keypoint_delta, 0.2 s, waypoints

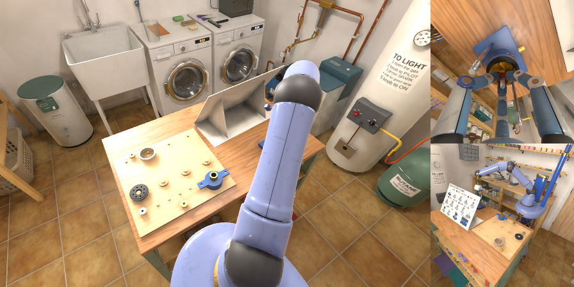R 293 629 640, 2 100 0, 49 -1 87, 15, tips 0 -16 146, 14 8 147, -14 7 147. Base. Head -29 49. Camera 754, 0 75 66, 100 0 0

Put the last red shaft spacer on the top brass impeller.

R500500500507500513493500487t500501499i497499498m502499499 B500500500
